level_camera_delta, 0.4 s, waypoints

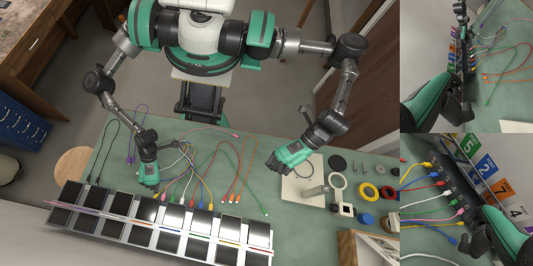R -185 841 168, -12 99 -6, 12 -5 -99, 12, tips 18 28 106, 17 66 108, 6 44 74, -10 40 66, -22 39 59. L 272 678 179, 8 93 -36, 97 0 23, 14, tips 17 -27 106, 17 -67 108, 7 -44 74, -10 -40 66, -21 -39 60. Base. Camera 909, 0 91 42, 100 0 0

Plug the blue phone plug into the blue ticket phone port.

R474525507501513496501t500499500i500500500m499500500r499500500l501500501 L500500500500500500501t500500500i500500500m500500500r501500500l500500499 B500500500
